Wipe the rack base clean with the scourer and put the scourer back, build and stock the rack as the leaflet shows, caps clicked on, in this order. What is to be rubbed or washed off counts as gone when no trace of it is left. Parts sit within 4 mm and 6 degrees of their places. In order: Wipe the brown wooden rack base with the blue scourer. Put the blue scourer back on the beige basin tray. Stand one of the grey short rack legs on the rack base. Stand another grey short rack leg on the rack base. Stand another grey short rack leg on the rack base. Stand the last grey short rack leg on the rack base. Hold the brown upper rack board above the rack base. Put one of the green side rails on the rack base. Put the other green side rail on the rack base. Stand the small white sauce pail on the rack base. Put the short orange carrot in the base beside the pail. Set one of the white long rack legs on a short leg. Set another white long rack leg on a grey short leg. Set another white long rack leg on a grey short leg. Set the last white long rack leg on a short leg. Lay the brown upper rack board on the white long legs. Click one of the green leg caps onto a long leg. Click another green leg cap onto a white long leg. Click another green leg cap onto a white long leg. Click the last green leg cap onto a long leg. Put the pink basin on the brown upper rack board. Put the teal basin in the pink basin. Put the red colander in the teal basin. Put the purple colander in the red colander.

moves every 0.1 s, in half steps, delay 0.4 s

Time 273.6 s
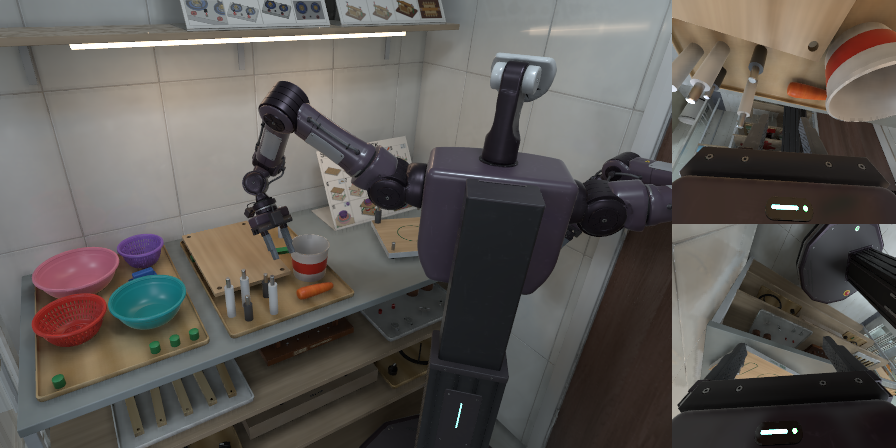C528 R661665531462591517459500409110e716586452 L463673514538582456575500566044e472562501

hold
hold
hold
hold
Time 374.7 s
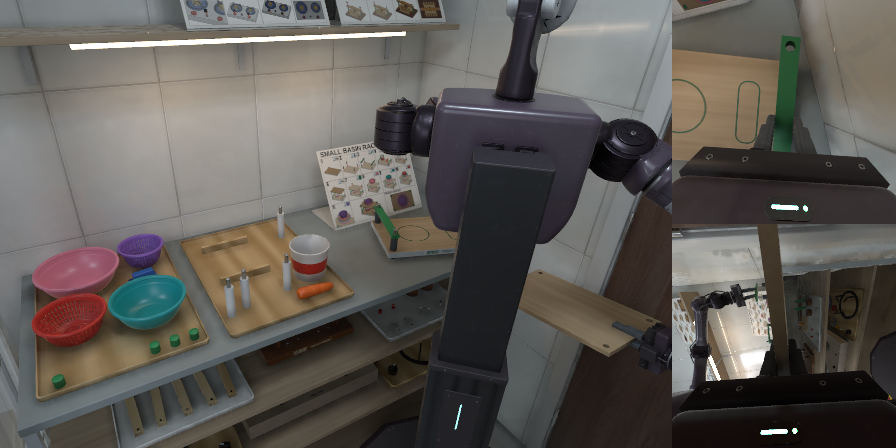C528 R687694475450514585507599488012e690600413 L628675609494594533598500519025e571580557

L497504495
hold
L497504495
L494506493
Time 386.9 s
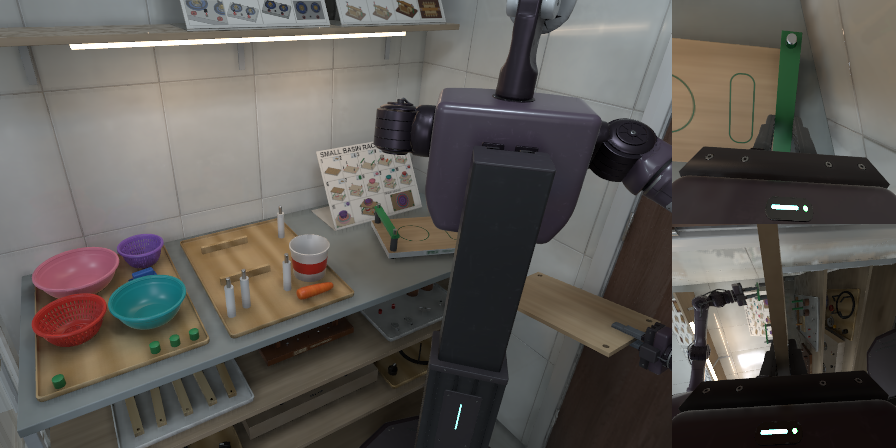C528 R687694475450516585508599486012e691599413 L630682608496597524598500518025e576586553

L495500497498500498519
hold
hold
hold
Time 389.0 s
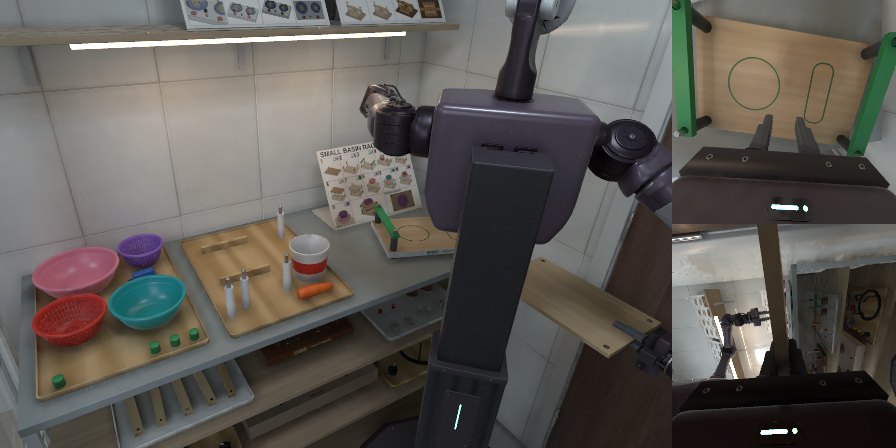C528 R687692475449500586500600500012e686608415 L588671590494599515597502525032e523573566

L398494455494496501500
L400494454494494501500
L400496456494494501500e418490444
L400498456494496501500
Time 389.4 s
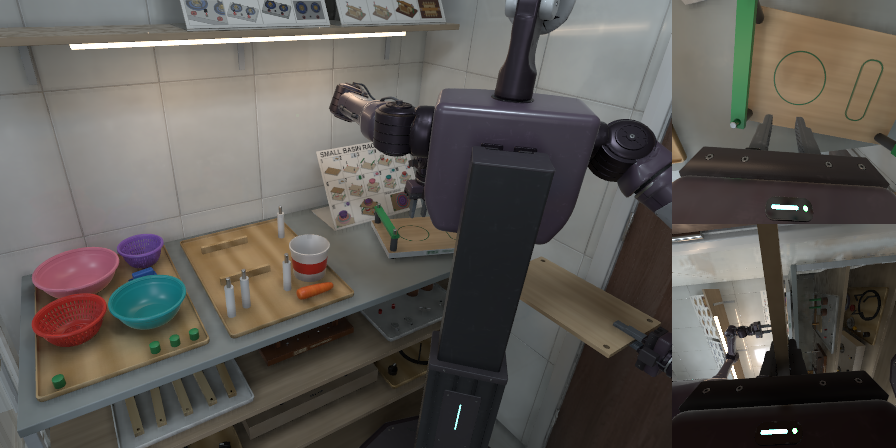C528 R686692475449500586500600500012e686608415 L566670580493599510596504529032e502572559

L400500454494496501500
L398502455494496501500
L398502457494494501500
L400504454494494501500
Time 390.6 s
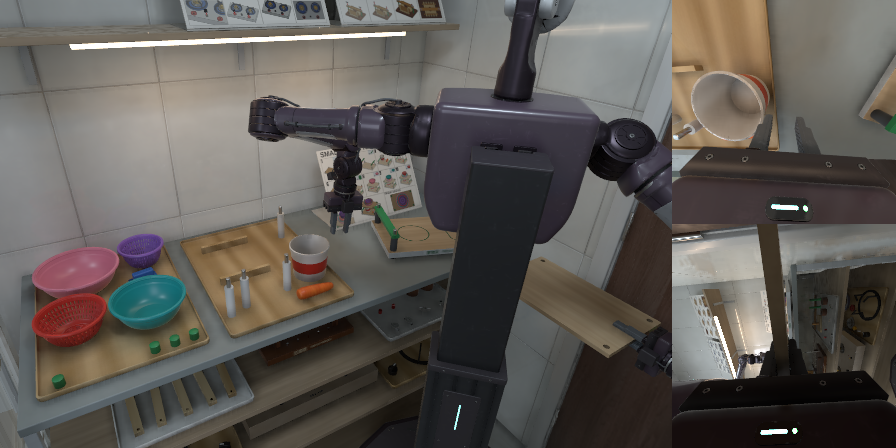C528 R686692475449500586500600500012e686608415 L501671551491600497592510539032e461571504

hold
hold
hold
hold
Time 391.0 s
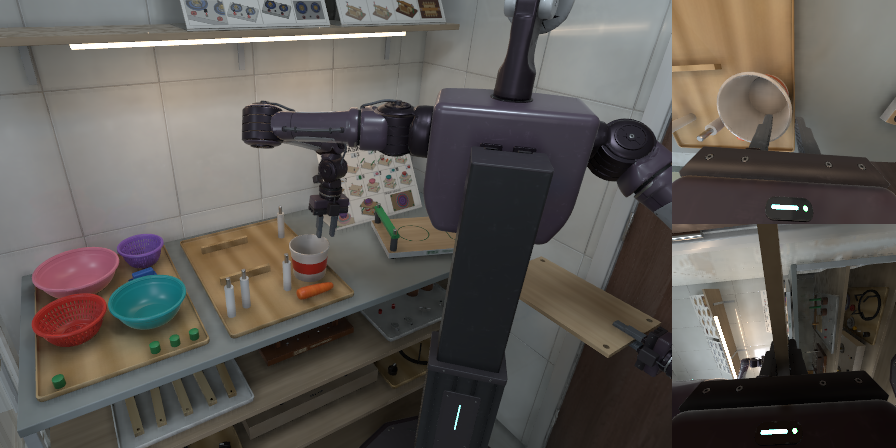C528 R686692475449500586500600500012e686608415 L496671548491599495591510539032e460572500

L498500498
hold
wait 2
L502520498
L503540497502500502500
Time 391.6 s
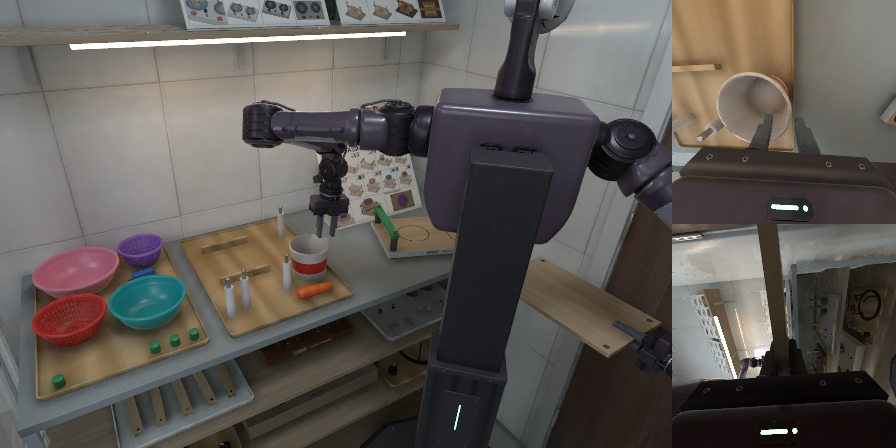C528 R686692475449500586500600500012e686608415 L496671548491599495591510539032e460572500

L502546498
L500542498
L500534498
L500524498500500500468
L500514498
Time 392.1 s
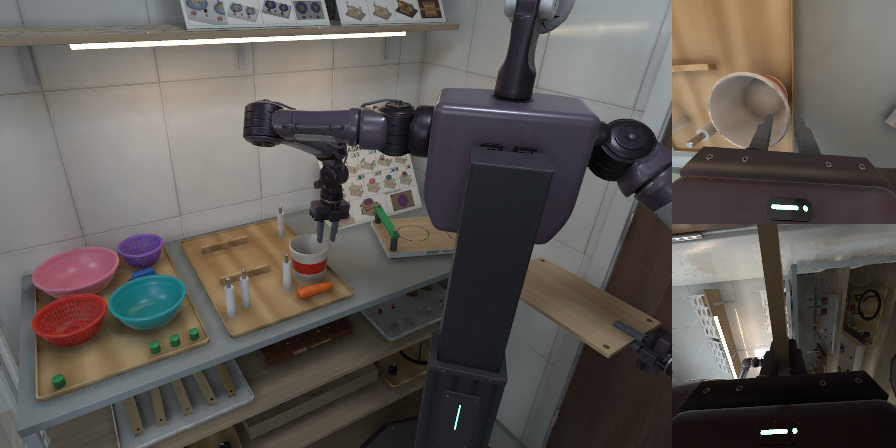C528 R686692475449500586500600500012e686608415 L496679548490599496591511539032e461572504

hold
hold
L500500498
hold
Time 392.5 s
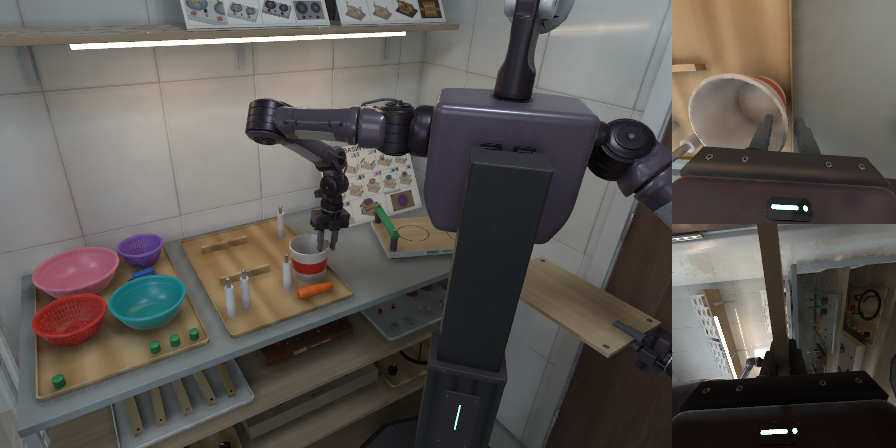C528 R686692475449500586500600500012e686608415 L496684548490599496591511539028e461572508

hold
L502476500
L511452504500504500500
L534444515500516500500
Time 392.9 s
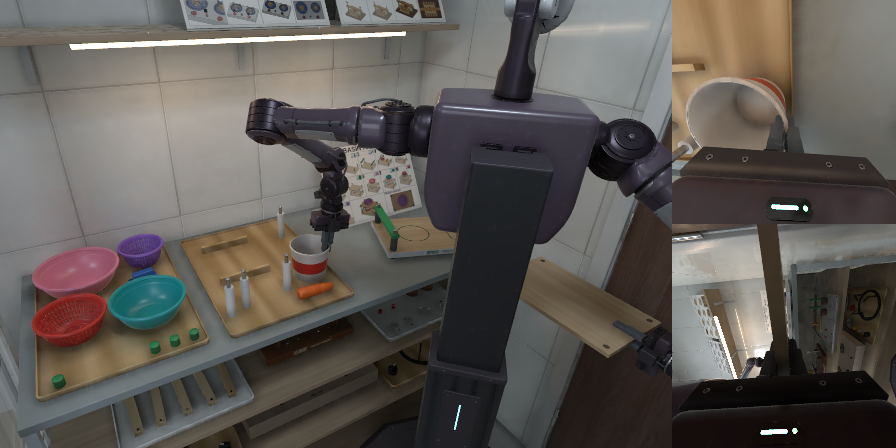C528 R686692475449500586500600500012e686608415 L496685548490599496591511539003e461572508

L559446526500528500500
L575446533500532500500
L580444538500534500500
L582444537500536500500
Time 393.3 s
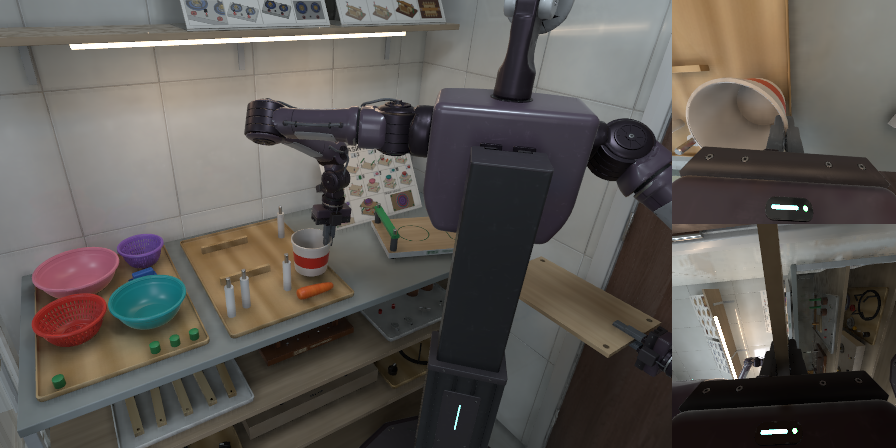C528 R686692475449500586500600500012e686608415 L500676549490599497593510534003e461571507

L580444536500536500500
Re492508502 L579444534500536500500e545478582
L579444534500536500500e555466580
L581444535500536500500e560456577
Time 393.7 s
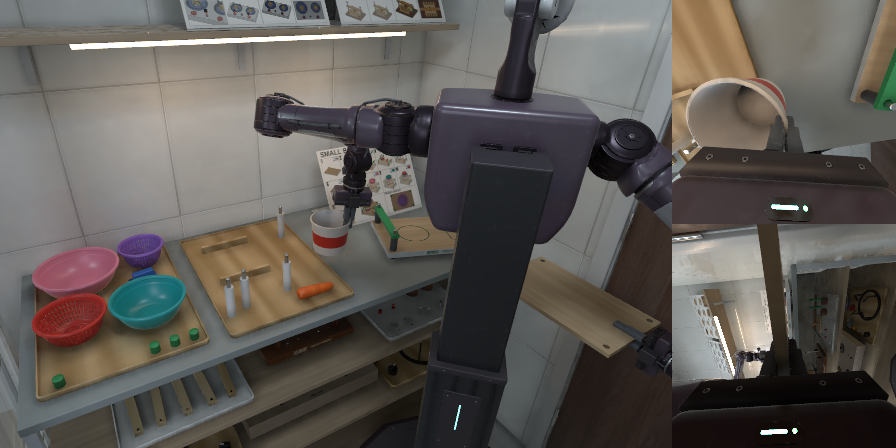C528 R686692475449500586500600500012e686608415 L517664558490599499599510509003e466571522

L581450535500534500500e565446570
L581458535500534500500e575434563
L575468535500534500500e573442552
L562482529500530500500e562464540
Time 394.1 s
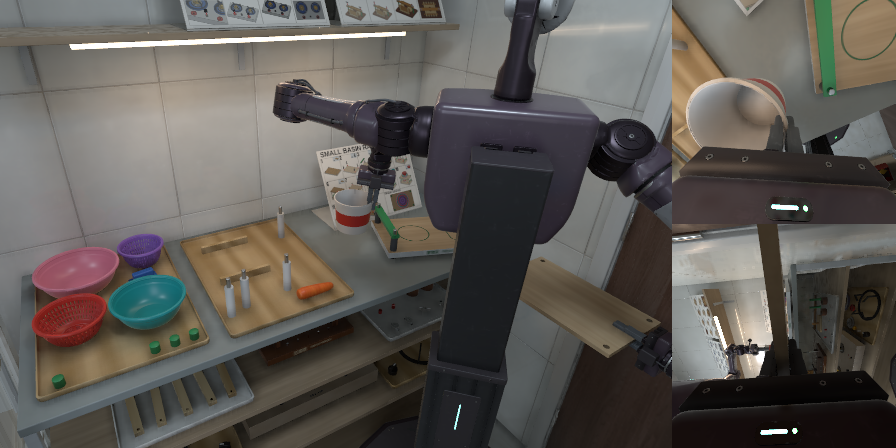C528 R686692475449500586500600500012e686608415 L535652566490599502598511481003e477564540

L552496523500524498500e552484532
L555510525502526498500e554494531
L564520529502530500500
L568532530500530500500
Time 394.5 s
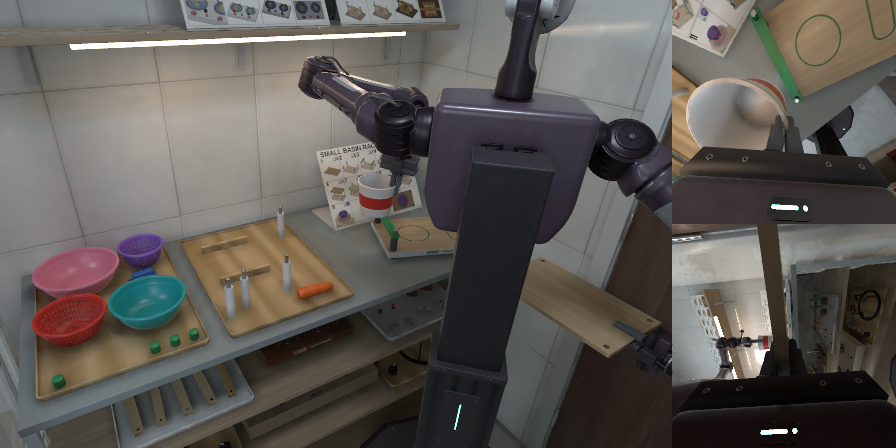C528 R687692475449500586500600500012e686608415 L552645574490599504590511458003e493552552

L566540529500528500500
L555542525502524500500
L546546521502522498500
L543562519502520498500
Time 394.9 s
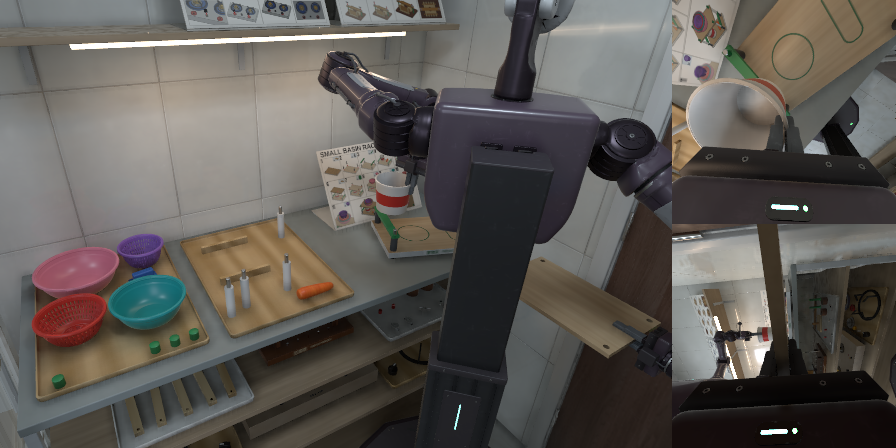C528 R686692475449500586500600500012e686608415 L566650581491599506579511439003e507552560

L543576519502520500500
L530572514502514500500
L513556505
L500530500
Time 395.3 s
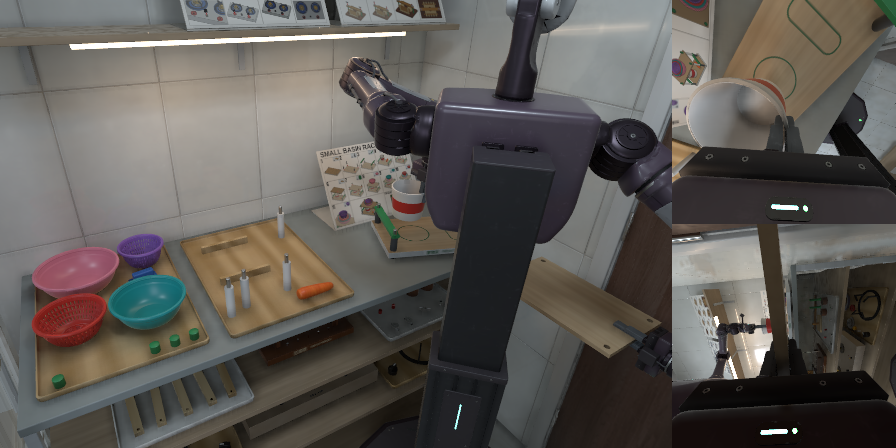C528 R687692475449500586500600500012e686608415 L578661586493599508567510427003e519558565

L496508499
L495498497500502500500
hold
hold
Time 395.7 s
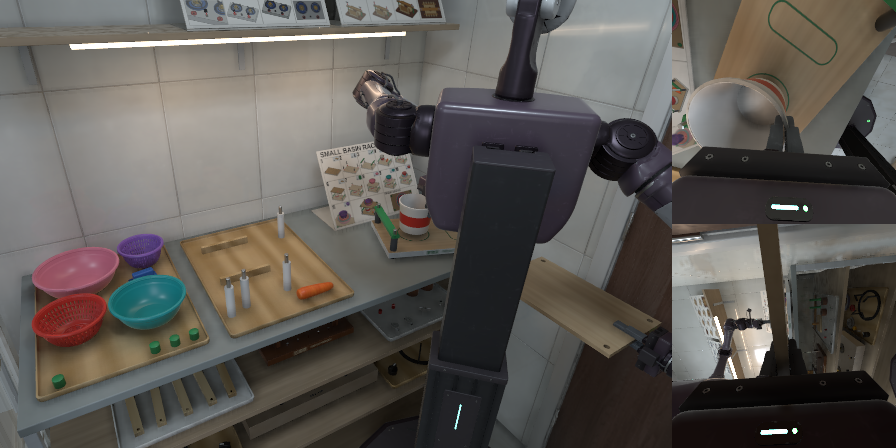C528 R687692475449500586500600500012e686608415 L583674588493599509562511423003e526565566

L498500500
L498504500
L498508498500500498500
L498510498501500496500
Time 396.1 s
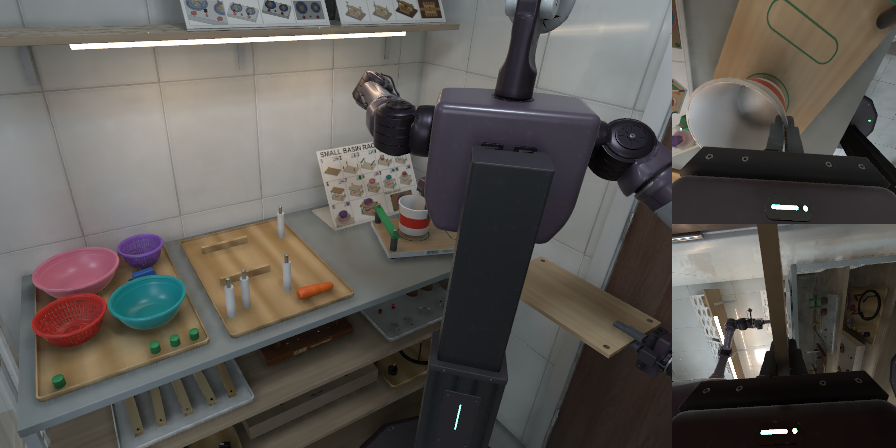C528 R686692475449500586500600500012e686608415 L583674588493599509561511422003e526565566

L496510499
L496510499500500498500
L498510498
L498510498
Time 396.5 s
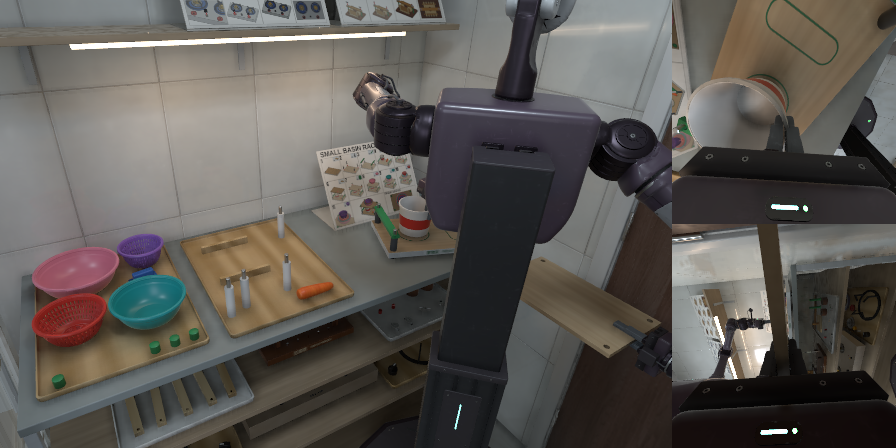C528 R687692475449500586500600500012e686608415 L583676588495599509562510422003e526566566

L498508498e508500500
R498498498500500500500 L498498498e500502500
Le498504500
hold
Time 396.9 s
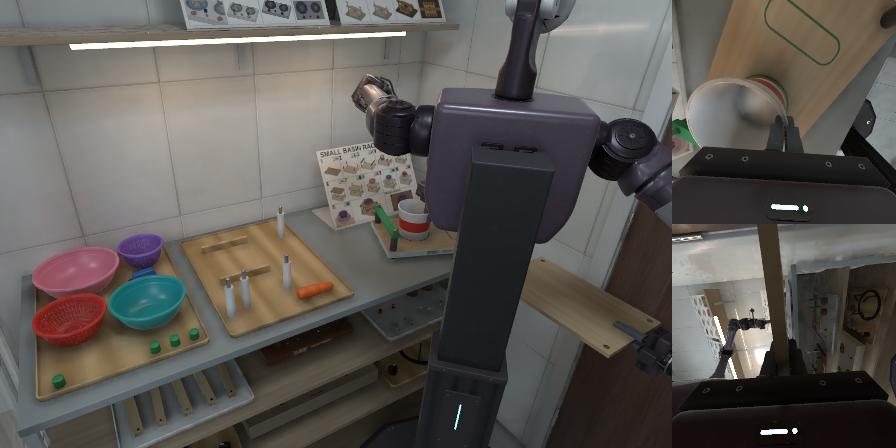C528 R687692475449500586500600500012e686608415 L583678588495600508562509422003e526568567

hold
hold
hold
L498496498500500500529
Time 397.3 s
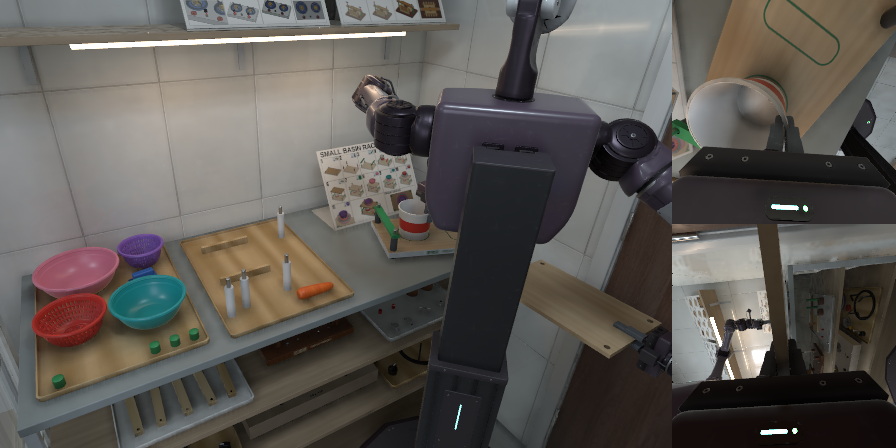C528 R687693475449502586501600498012e687607415 L583678589496600508562509422003e526568566

hold
hold
hold
hold
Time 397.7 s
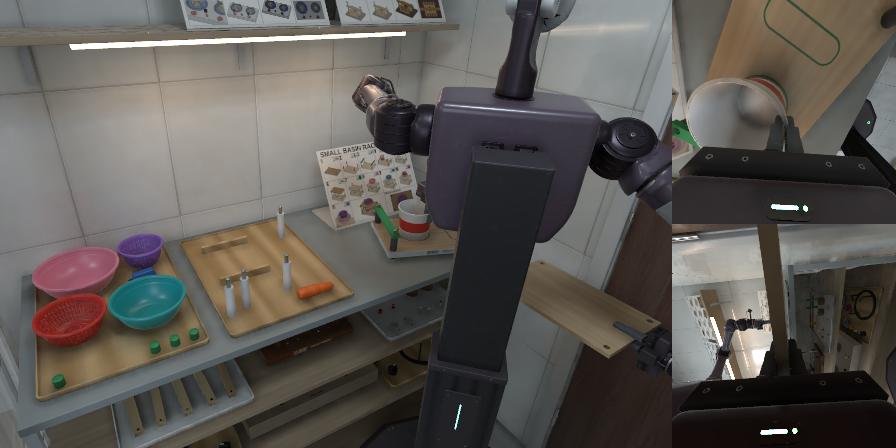C528 R687693475449502586501600498012e687607415 L583678588495600508562509422003e526568567

L498494498
L497470497500498500500
L493444495500496498522
L486444491502492498500
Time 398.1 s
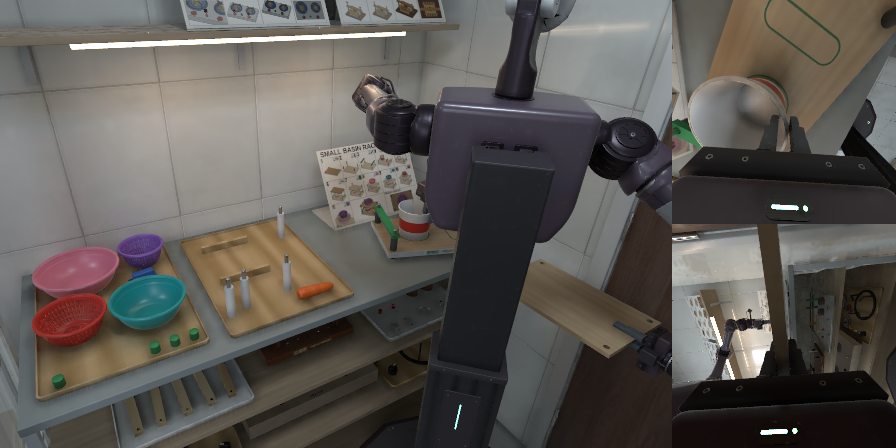C528 R687693475449502586501600498012e687607415 L583678589495600508562509422030e526568567

L478458484500484500500
L473468479500478500500
L468476476500474500500
L468482476500474498500
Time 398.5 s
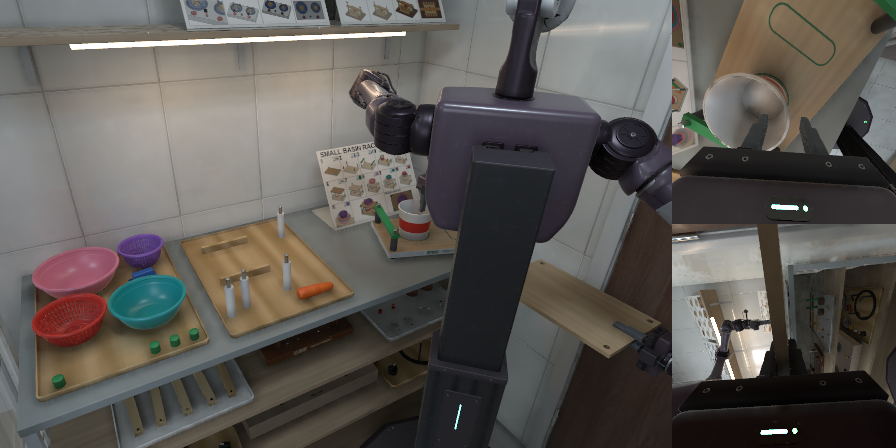C528 R687693475449502586501600498012e687607415 L582669588496600509564509424054e522563566

L471488478500476498500
L468490476500474500500
L463492473502470500500
L466496475502472498500
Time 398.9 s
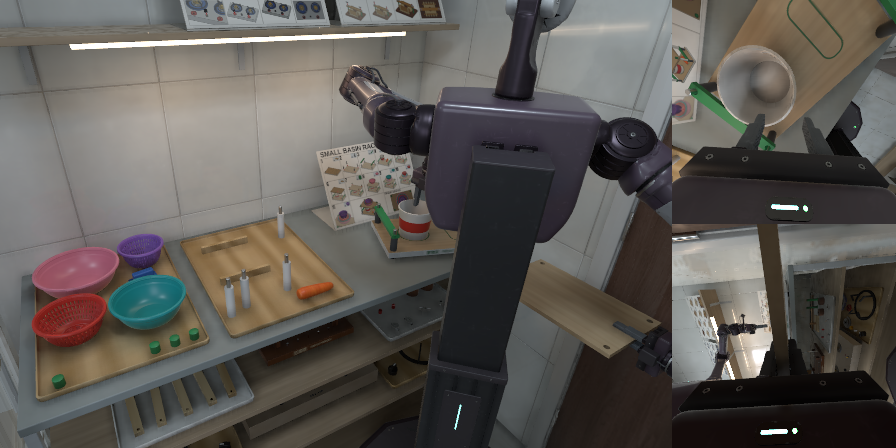C528 R687693475449502586501600498012e687607415 L576663583495600508577509437054e515561564

L469500478500476498500
L466502475500472500500
L461504470500466500500
L458506466500464498500
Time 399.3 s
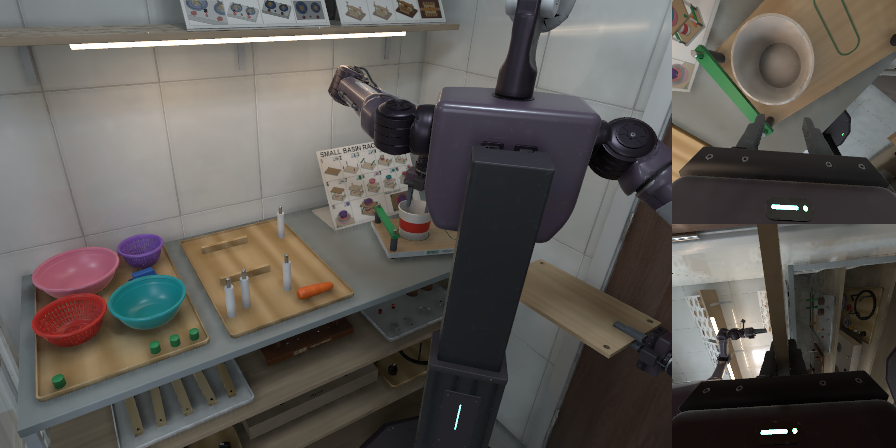C528 R687693475449502586501600498012e687607415 L569662578494600507589508455054e507561561

L456508467502462498500e461504480
L453510465502462498500e465504479
L456510467500464498500
L456512467500464498500
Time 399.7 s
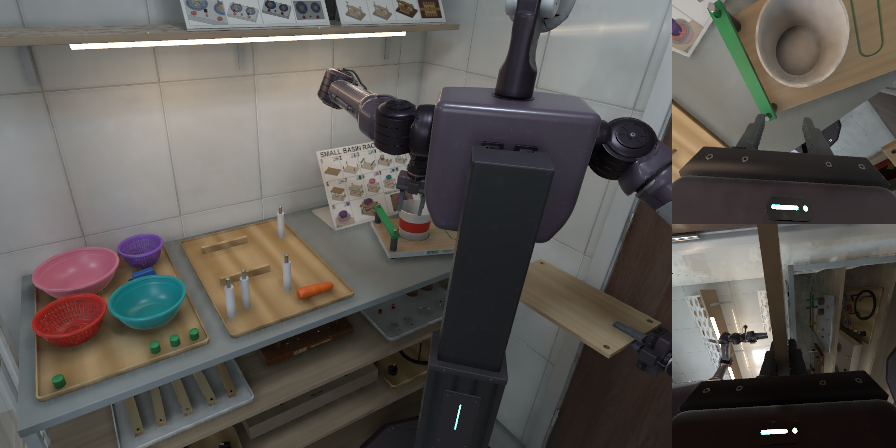C528 R687693475449502586501600498012e687607415 L561663572494600506597508478054e499563558

L456512467500462498500
L456512467500462498500
L456514467502464500500
L455514465502464500500
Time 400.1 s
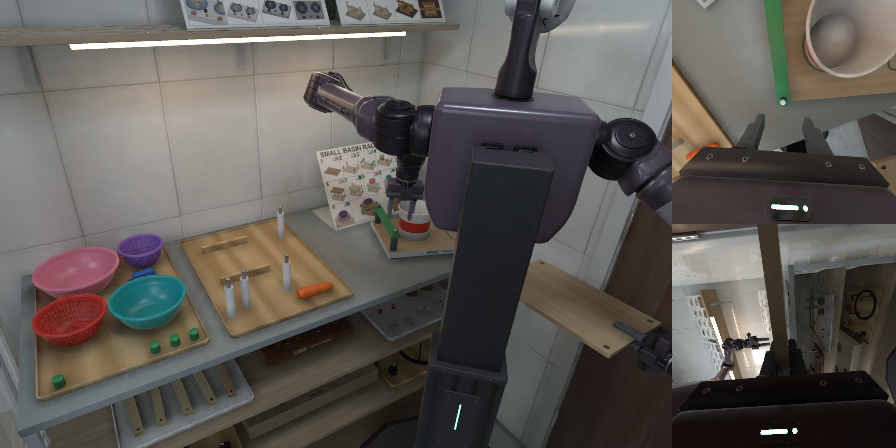C528 R687693475449502586501600498012e687607415 L552665565494600505600506506054e490565552

L456512467500462498500
L456512467500462498500
L456514467502464498500
L458514466502464498500
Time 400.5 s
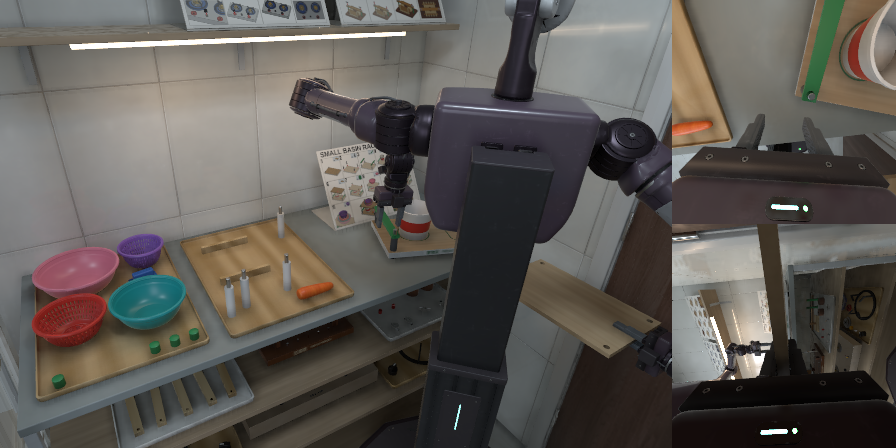C528 R687693475449502586501600498012e687607415 L543668557494600504594505535054e482568545

L458514466500462498500
L458514466500462500500
L458516466500464500500
L456516467502464498500
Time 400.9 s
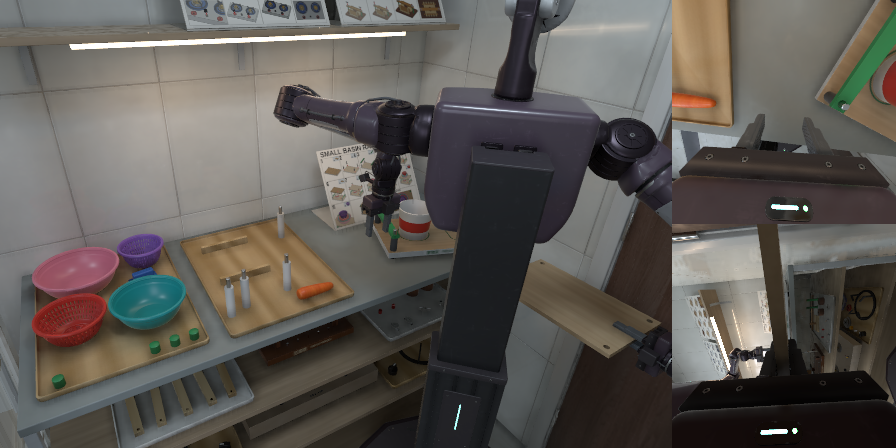C528 R686693475449502586501600498012e687607415 L534671550495600502580503560054e473570534

L456514467502462498500
L456514467500462498500
L458514466500464498500
L458516466502464498500
